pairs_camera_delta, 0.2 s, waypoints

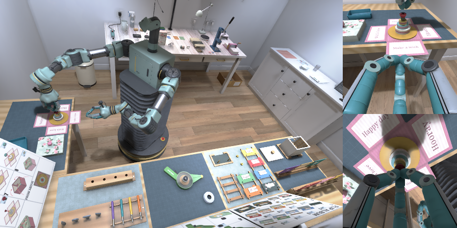R -725 -32 1074, -19 66 72, 74 -39 55, 0, tips 0 -7 147, 7 4 148, -6 4 148. L -554 7 1156, -98 20 -7, -21 -96 17, 0, tips 0 8 146, 6 -4 147, -7 -4 146. Base. Camera 987, 19 -66 -72

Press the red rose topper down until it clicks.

R: position x=-2 y=+11 z=+12 rotation rx=-0.1 ry=-0.1 rz=+0.0 thumb thumb_x=+0 thumb_y=+5 thumb_z=-2 index index_x=-7 index_y=-4 index_z=-4 middle middle_x=+6 middle_y=-4 middle_z=-3 | L: position x=+0 y=+0 z=+0 grip=+1 thumb thumb_x=+0 thumb_y=-4 thumb_z=-1 index index_x=-5 index_y=+3 index_z=-3 middle middle_x=+4 middle_y=+3 middle_z=-3 | base forward=+0 left=+0 turn_left=+0.0
